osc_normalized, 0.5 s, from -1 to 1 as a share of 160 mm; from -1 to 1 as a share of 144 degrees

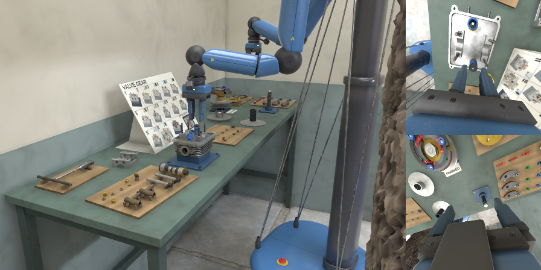R 563 -393 265, 0 0 -100, 0 -100 0, 94. L 357 392 155, 0 0 -100, 98 20 0, 30. Base. Camera -434 1403 484, 57 -76 -30, -80 -60 0

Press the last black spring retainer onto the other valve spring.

[0.000, 0.000, 0.000, 0.000, 0.000, 0.000, -1.00, 0.067, -0.297, 0.084, 0.002, -0.002, -0.016, 0.36, 0.000, 0.000, 0.000]
